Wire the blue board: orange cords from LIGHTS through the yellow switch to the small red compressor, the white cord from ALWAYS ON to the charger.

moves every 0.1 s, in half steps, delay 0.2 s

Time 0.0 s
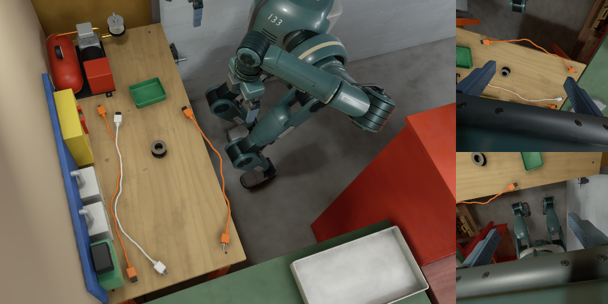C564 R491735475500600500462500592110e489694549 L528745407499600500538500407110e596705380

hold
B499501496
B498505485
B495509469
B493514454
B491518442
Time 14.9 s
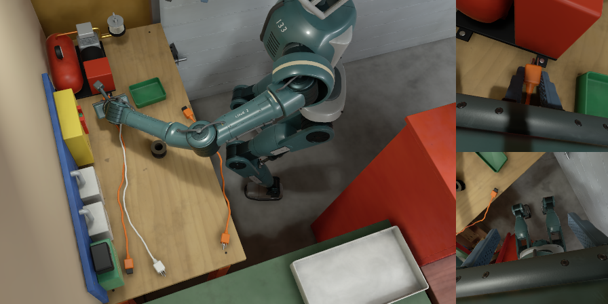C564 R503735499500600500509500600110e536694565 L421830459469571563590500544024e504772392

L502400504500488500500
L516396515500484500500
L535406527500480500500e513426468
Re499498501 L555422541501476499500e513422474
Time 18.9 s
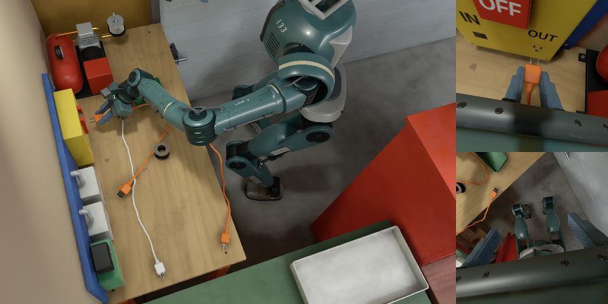C564 R503735499500600500509500600110e536694564 L418820433433570476467501594024e501754392

L483500495
L486500495
L487500493
L491500492499498501500
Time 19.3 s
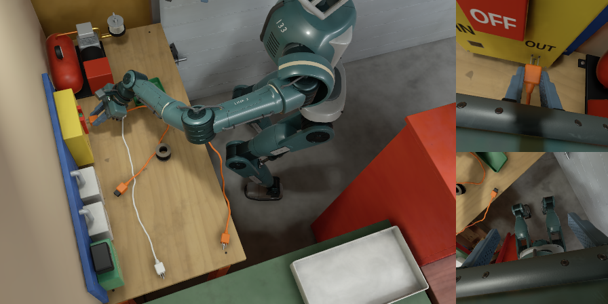C564 R503735499500600500509500600110e536694564 L414820432433571476467500594024e500755394

hold
hold
L494498495
L488498492
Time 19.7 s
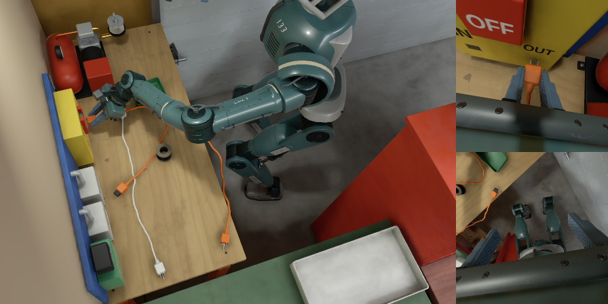C564 R503735499500600500509500600110e536694565 L413820432433570476467500594024e500756395

L483500489
L480500487
L477500484497498503500
L472500480496498504500
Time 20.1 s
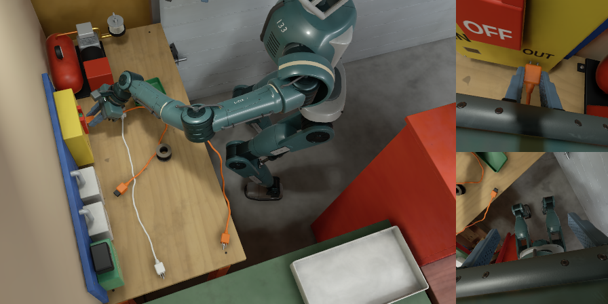C564 R503735499500600500509500600110e536694564 L412820431433571477467500594024e500756395

L472500477
L468500473496496507500
hold
L468500473
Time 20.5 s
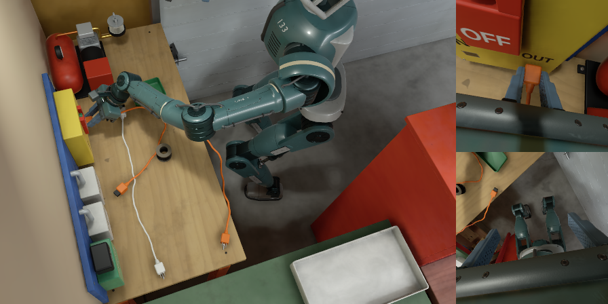C564 R504734499500600500509500600110e536694565 L411820431433571477468501595024e500756396

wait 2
L481500482497496506500
L493500493497496503500
L499498499499498501500
L504498501
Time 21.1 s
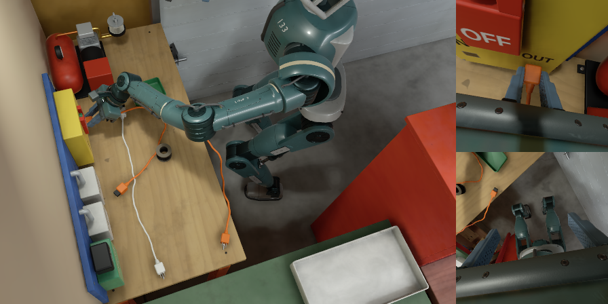C564 R504735499500600500509500600110e536694565 L411820431433571477468500595024e500756396

hold
L504498501
hold
hold
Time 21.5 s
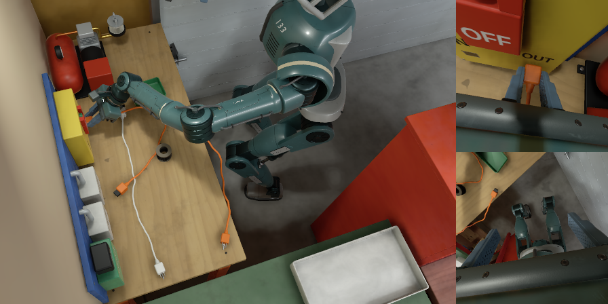C564 R503735499500600500509500600110e536694564 L411820431433571477468500595024e500756395

L500498500500500500500
hold
hold
hold
L503498500500500500517
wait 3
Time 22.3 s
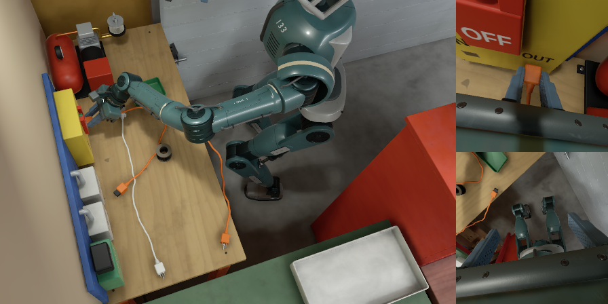C564 R503735499500600500509500600110e536694564 L411820431433571477468500595024e500756395

hold
L501500501
hold
hold
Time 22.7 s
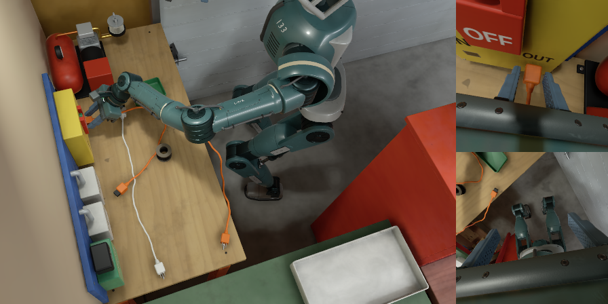C564 R503735499500600500509500600110e536694564 L411819431433571477468500595041e500756395

L500500500
L509490503500498500500
L520478508500496500500
L533462512500496500500
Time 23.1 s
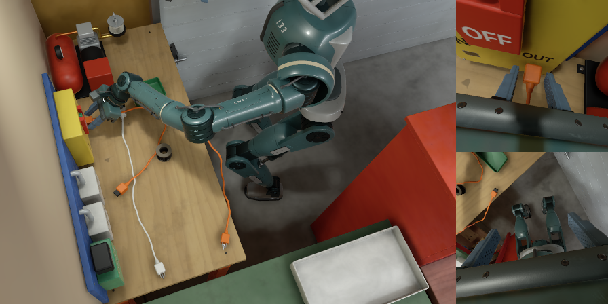C564 R503735499500600500509500600110e536694564 L411820431433571477468500595041e500756395

L540450513499496499500
L554446495499490499500
L567450472500482500500
L573466440500476500500
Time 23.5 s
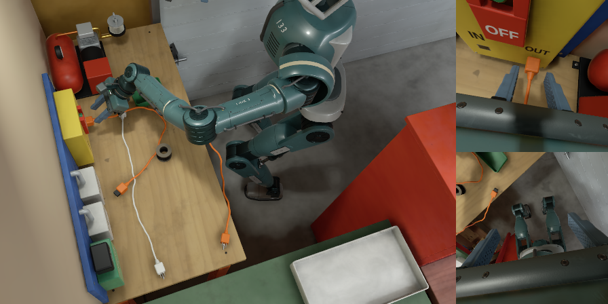C564 R503735499500600500509500600110e536694564 L418811433434571475465500594041e501752392

L569484417500474500500e540482439
L562498402500472500500
L559506396499470499500
L557510395499470499500
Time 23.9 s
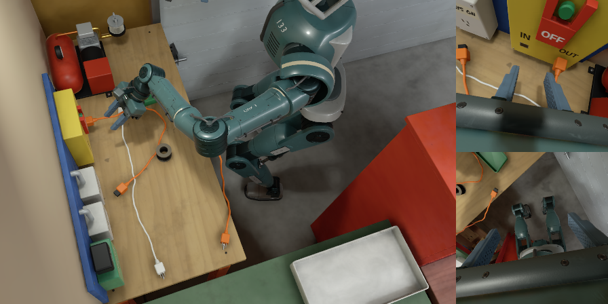C564 R503735499500600500509500600110e536694565 L433805420438570464450500587041e508748381

L555514398500472500500
L549522404500474500500
L541530412499474499500
L523542434499478499500
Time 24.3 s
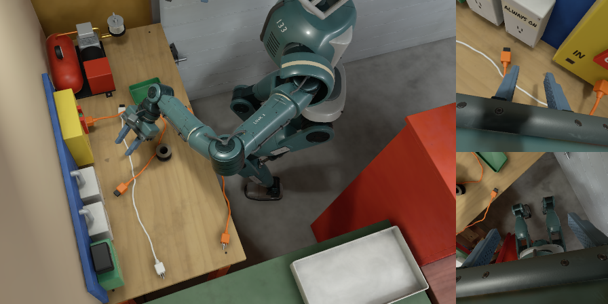C564 R503735499500600500509500600110e536694565 L444807398447570453433500574041e518749369

L506550459500484500500e499508499
L496548477500490500500e489506509
L493534488500494500500e488508510
L497522494e496512504
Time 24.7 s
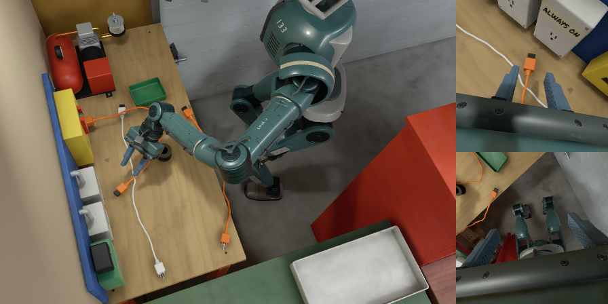C564 R503735499500600500509500600110e536694565 L448816386454570446423500564041e523752365

Le500506500
hold
hold
hold
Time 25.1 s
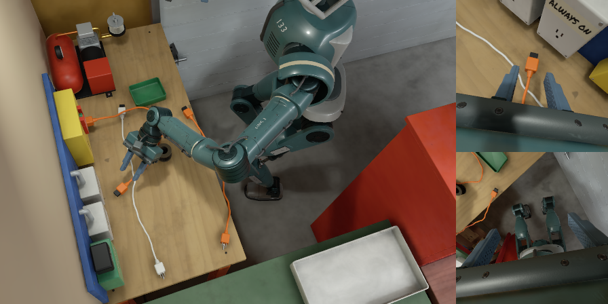C564 R503735499500600500509500600110e536694565 L447820384456571445422500563041e522753366

hold
L494508492
L487516482500502500500
L482526475500504500500
L481528474500504500500
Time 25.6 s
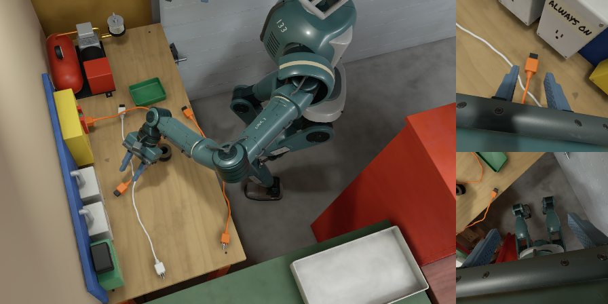C564 R503735499500600500509500600110e536694565 L446821383455571445422500563041e521753366

L484532476
L485530484500502500500
L491528489
L496524493
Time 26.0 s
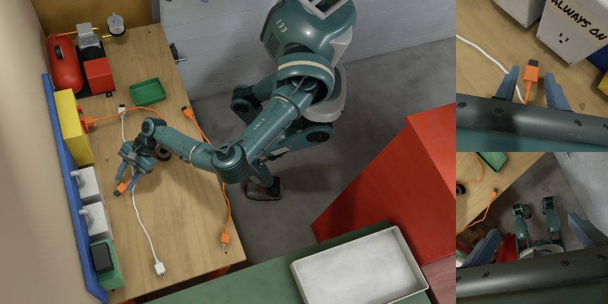C564 R503735499500600500509500600110e536694565 L442827379454571446424500565041e521755366

L498520496
L499516499
hold
hold
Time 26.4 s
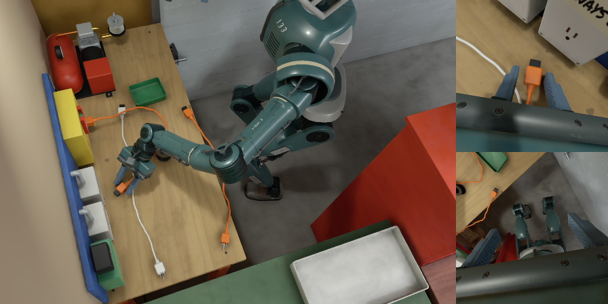C564 R503735499500600500509500600110e536694565 L441832377454571446424500565041e520758367

L500500500
L500500500500500500460
hold
hold
hold
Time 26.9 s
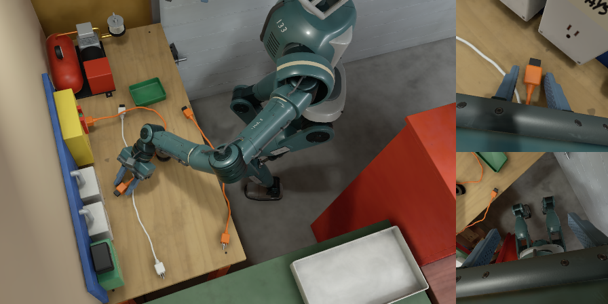C564 R503735499500600500509500600110e536694564 L441833377454571446424500565037e520758368

hold
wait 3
L500486500500502500500
L500468500
L499448501500502500500
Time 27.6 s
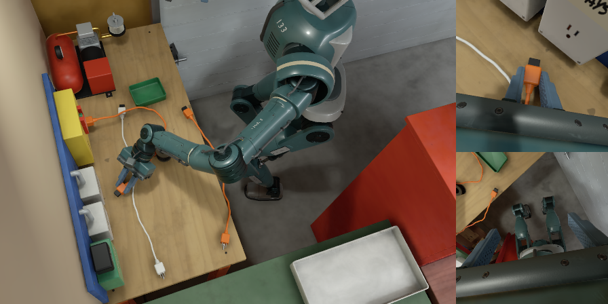C564 R503735499500600500509500600110e536694564 L441833377454571446424500565024e520758368

L499434501500502500500e511470488
L499416501500504500500
L499404507500504500500
L499404527500506500500
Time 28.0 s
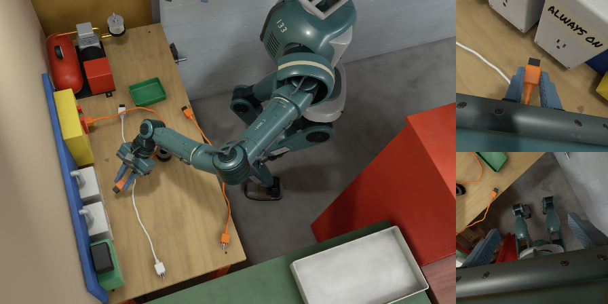C564 R503735499500600500509500600110e536694564 L441823377453571447425500566024e522754365

L499410551500508500500
L500424574500510500500
L499440589500512500500e471470525
L499456600500512500500
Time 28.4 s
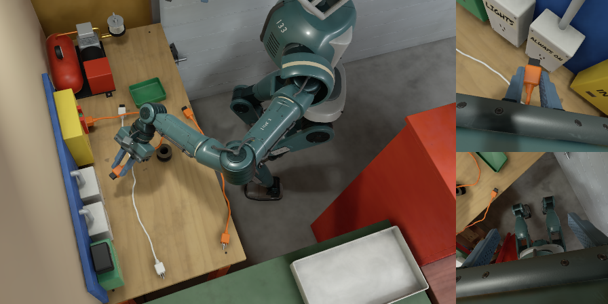C564 R503735499500600500509500600110e536694564 L441803383451570449429500570024e525748363

L501466605500512500500
L502472609500512500500
L502476609500512500500
L502482609500512500500e452482560
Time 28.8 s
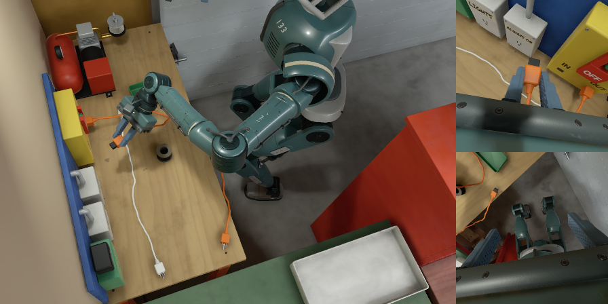C564 R503735499500600500509500600110e536694564 L442793403446570453435500576024e518743370

L502488609500512500500
L501494610500512500500
L501502610500512500500
L501510610501512501500
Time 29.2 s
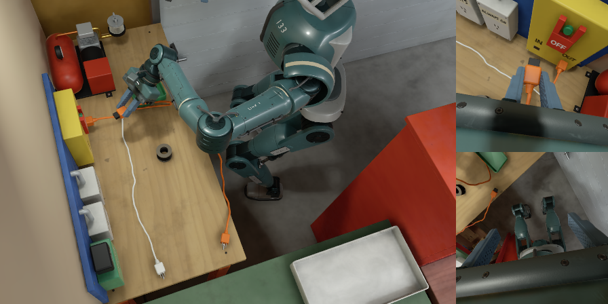C564 R503735499500600500509500600110e536694564 L443789426442570458442501581024e508740382

L504516610501512501500
L502520609500512500500e467506582
L504526607500514500500e472508586
L502530606500514500500
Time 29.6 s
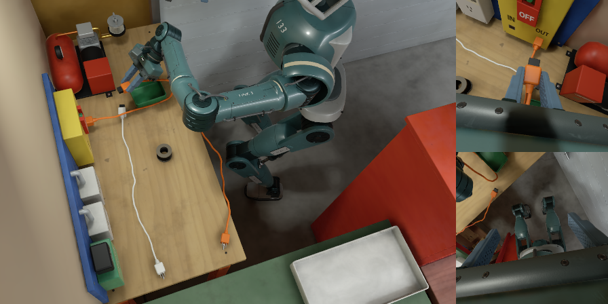C564 R503735499500600500509500600110e536694564 L443790449439570463449500586024e499741398

L501536605501512501500
L496542601501512501500
L492550594501514501500
L484562567500512500500
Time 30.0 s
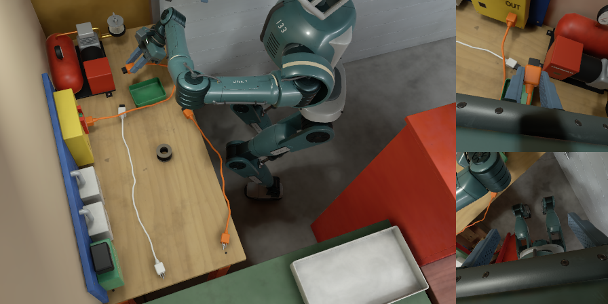C564 R503735499500600500509500600110e536694564 L444797471436570469457501590024e494744416

L477570539500510500500
L473568511500508500500
L476558497501506501500
L480546492501504501500
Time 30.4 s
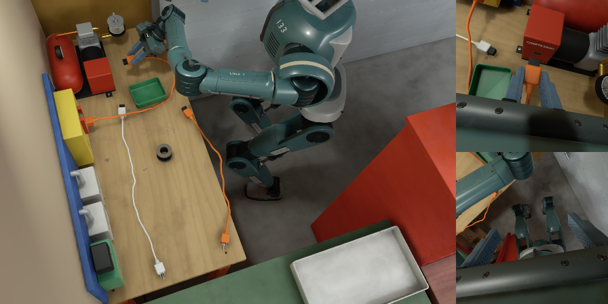C564 R503735499500600500509500600110e536694564 L441809486434570474464501593024e494752429

L487534493
L493516496
hold
L500500500
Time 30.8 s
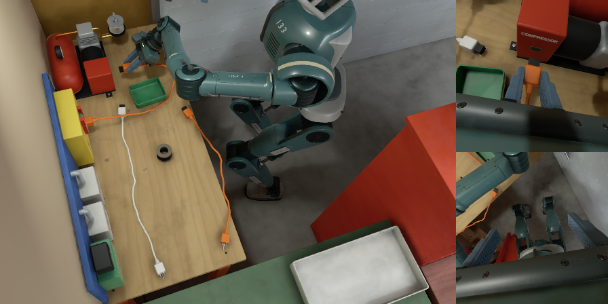C564 R503735499500600500509500600110e536694564 L437819485433570476467500594024e494758429

L500500500
hold
L491504497
L483508495
L477508492
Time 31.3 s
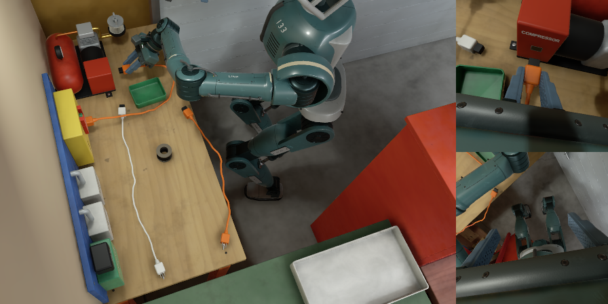C564 R503735499500600500509500600110e536694564 L436820485433570476467500594024e494758429

L476504491
L479502494
L483502495
L486500495
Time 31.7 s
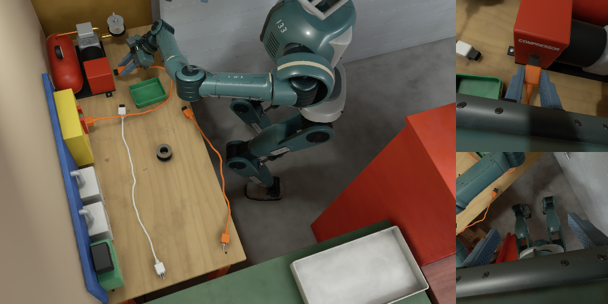C564 R503735499500600500509500600110e536694564 L432821484433570476467500594024e494759430

L487500493
L490498493
hold
hold
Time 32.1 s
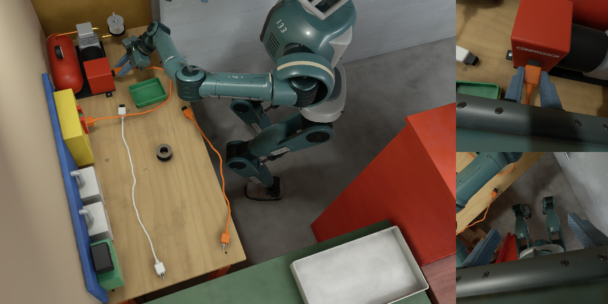C564 R503735499500600500509500600110e536694564 L429822483433570477467500594024e494760430

hold
L493498496
L490500493
L486500492e499496504
L481500488e497496506
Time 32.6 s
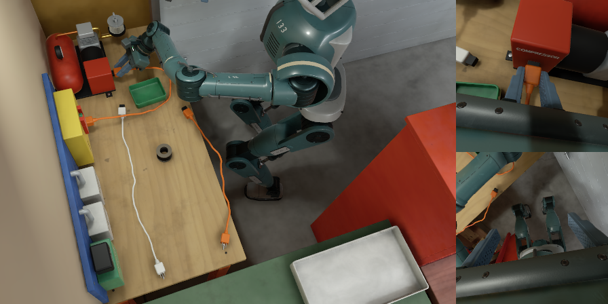C564 R503735499500600500509500600110e536694564 L429822483433571477467500594024e494760430

L474500484499498504500
L468500478497496506500
L462500473496496507500
L464500472496496507500
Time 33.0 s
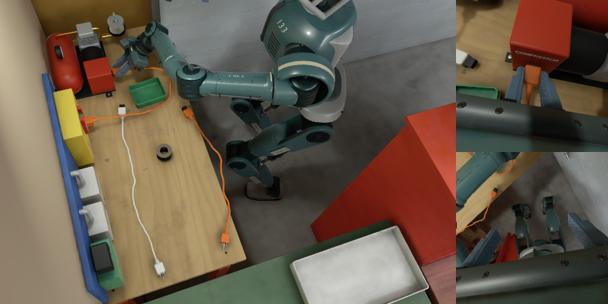C564 R504735499500600500509500600110e536694564 L428822482433571477467500594024e494759430

L462500470
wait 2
L478500482497498506500
L493500493499500504500
L500500500500500503500
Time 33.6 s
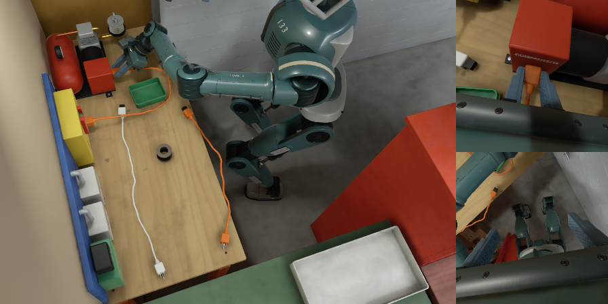C564 R504734499500600500509500600110e536694564 L427822482433571476467500594024e494759431

L504500501
L506500503500500500500
hold
hold
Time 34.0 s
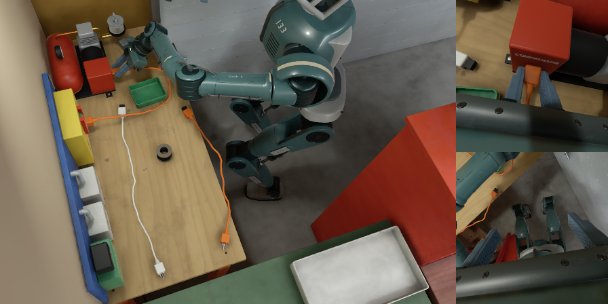C564 R503735499500600500509500600110e536694564 L427822482433570476467500594024e494759430

L500500500500500500500
hold
hold
hold
L501500501500500500517
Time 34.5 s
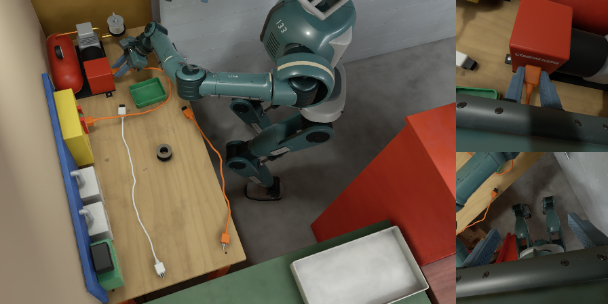C564 R503735499500600500509500600110e536694564 L427822482433570476467500594024e494759430

hold
hold
hold
L500498500
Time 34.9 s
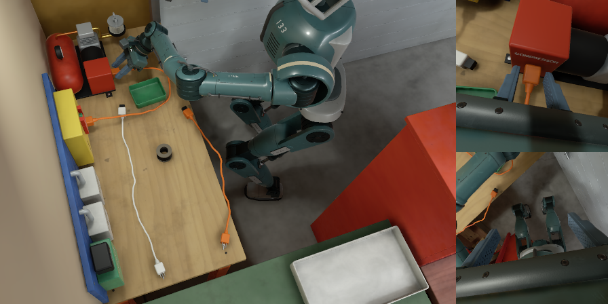C564 R503735499500600500509500600110e536694564 L427822482433570476467500594041e494759430

L509490503
L520480508
L529468513
L534458513
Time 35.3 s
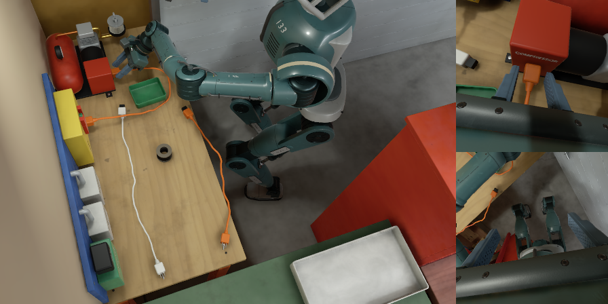C564 R503735499500600500509500600110e536694564 L429821483433570476467500594041e494759430

L543446516
L550434520
L557426524
L559424522
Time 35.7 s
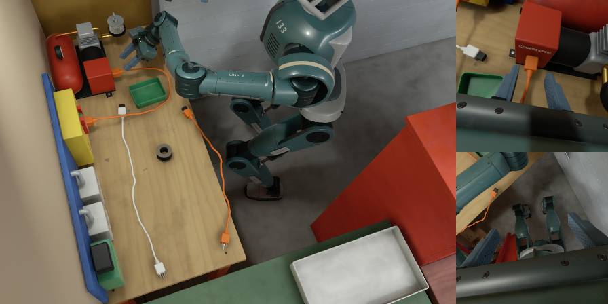C564 R503735499500600500509500600110e536694564 L437811486433570477467500594041e494754429

L556430519
L549440518
L537454516
L527464512
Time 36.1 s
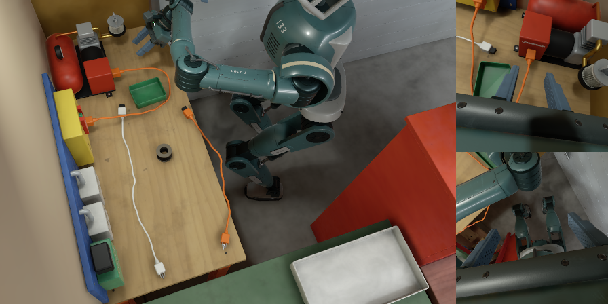C564 R503735499500600500509500600110e536694564 L449796490432570477467500594041e494746429

L516480507
L507492501
hold
hold
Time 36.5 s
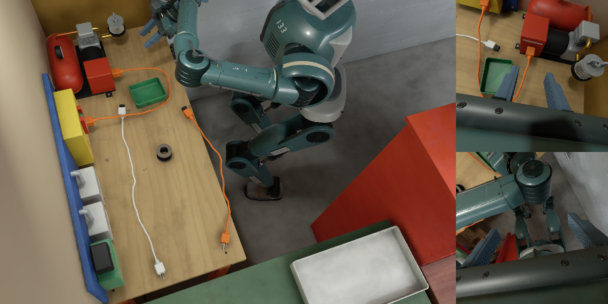C564 R503735499500600500509500600110e536694564 L454789492433570476467500594041e494742430

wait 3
L497502500
hold
L499500499
hold
